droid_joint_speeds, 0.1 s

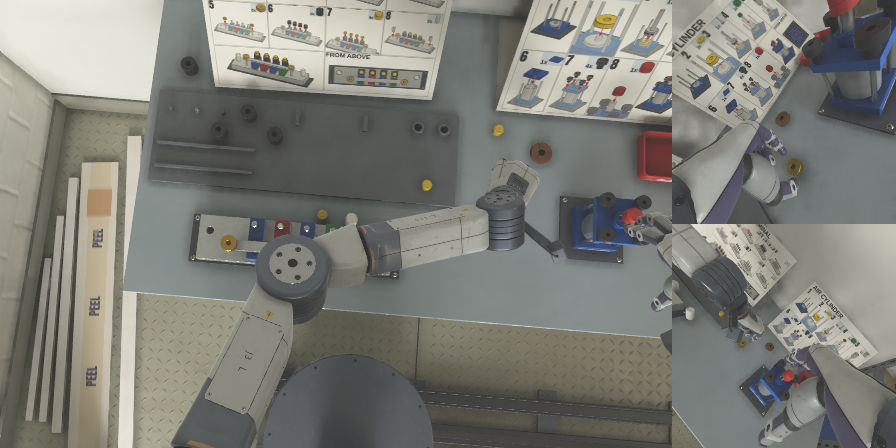R joints 87 95 -89 126 79 -53 17, 439 -373 233, 0 0 -100, 95 30 0, 96, tips 15 -12 123, 21 106 124, 4 106 125, -13 107 122, -28 104 102. L joints 65 -12 -91 58 37 -55 54, 568 -220 40, 0 0 -100, -87 50 0, 22, tips 15 -21 124, 15 -73 125, 7 -43 74, -10 -41 66, -21 -39 59. Torso joints 735. Camera 325 86 1078, 16 0 -99, 9 -100 1

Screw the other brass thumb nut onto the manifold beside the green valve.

[0.00, 0.00, 0.00, 0.00, 0.00, 0.00, 0.00, 0.00, 0.000, 0.000, 0.000, 0.000, 0.000, 0.000, 0.000, 0.000, 0.000, 0.000, 0.000, 0.000, 0.000, 0.000, 0.000, -0.09, -0.05, -0.03, -0.15, -0.06, 0.10, -0.01, 0.76, 0.000, 0.000, 0.000, 0.000, 0.000, 0.000, 0.000, 0.000, 0.000, 0.000, 0.000, 0.000, 0.000, 0.000, 0.000, 0.000]
